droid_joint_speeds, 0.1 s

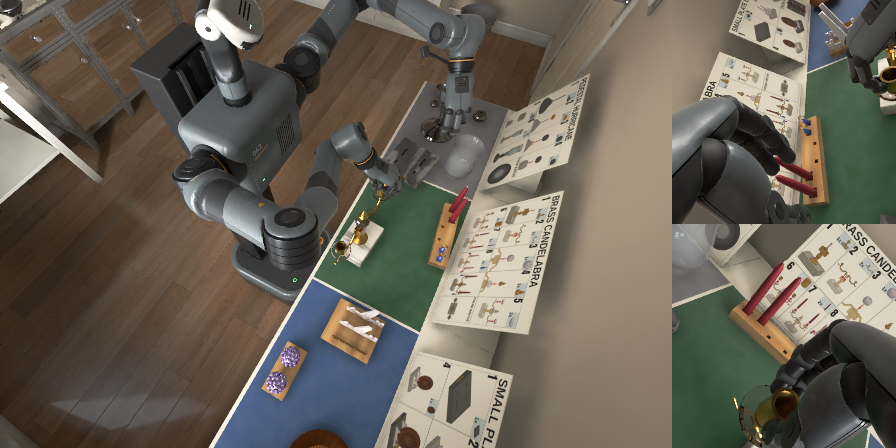R joints 104 37 -95 131 57 -77 112, 413 106 189, 0 -2 -100, 98 22 -1, 21, tips 16 28 124, 25 65 125, 6 65 124, -14 42 57. L joints 77 106 -61 118 128 -64 -32, 500 297 323, 3 5 -100, -50 86 3, 39, tips 17 -19 124, 26 -74 125, 6 -75 125, -13 -40 66. Torso joints 599. Base. Camera 539 -428 996, -21 40 -89, 88 47 0

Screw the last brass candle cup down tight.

[0.19, -0.68, 0.15, -0.57, 0.96, -0.98, 1.56, 0.93, 0.000, 0.000, 0.000, 0.000, 0.000, 0.000, 0.000, 0.000, 0.000, 0.000, 0.000, 0.000, 0.00, -0.01, 0.00, 0.00, -0.01, 0.01, 0.01, 0.59, 0.000, 0.000, 0.000, 0.000, 0.000, 0.000, 0.000, 0.000, 0.000, 0.000, 0.000, 0.000, 0.003, 0.000, 0.000, 0.00]
